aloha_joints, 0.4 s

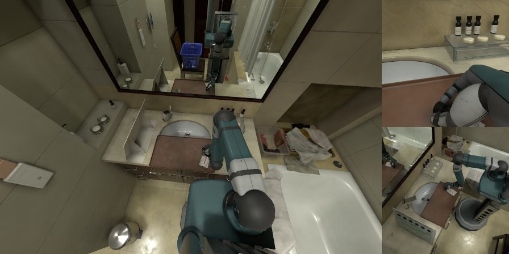R joints -14 84 117 -74 56, 475 139 805, 31 59 -74, 88 -47 0, 11, tips 16 29 125, 15 66 126, 6 44 75. Torso joints 813. Base. Head 8 55. Camera 11 183 1755, 57 8 -82, 14 -99 0
[-0.239, 1.467, 2.034, -1.294, 0.978, 0.11, 0.016, 0.029, 0.125, 0.015, 0.066, 0.126, 0.006, 0.044, 0.075, 0.813, 0.000, 0.000, 0.000, 0.140, 0.959]

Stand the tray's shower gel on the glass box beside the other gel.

[-0.236, 1.456, 2.044, -1.293, 0.976, 0.00, 0.016, 0.032, 0.124, 0.015, 0.063, 0.125, 0.006, 0.044, 0.070, 0.813, 0.000, 0.000, 0.000, 0.140, 0.957]
